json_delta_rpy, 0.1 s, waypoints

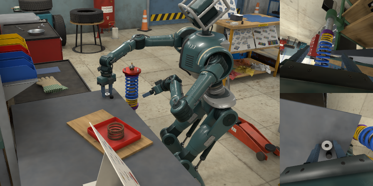R 580 -75 836, 0 -1 -100, -79 -61 0, 44. L 319 -42 843, 50 -63 -59, 78 63 -1, 105. Base. Camera 680 1502 1602, -17 -88 -43, -98 18 2

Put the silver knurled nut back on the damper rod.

{"right": {"position": {"x": 0.5, "y": -0.6, "z": -3.9}, "rotation": {"roll": 0.0, "pitch": -0.1, "yaw": 0.1}}, "left": {"rotation": {"roll": 0.2, "pitch": -0.3, "yaw": -0.1}}, "base": {"forward": 0.2, "left": 0.2, "turn_left": 0.0}}
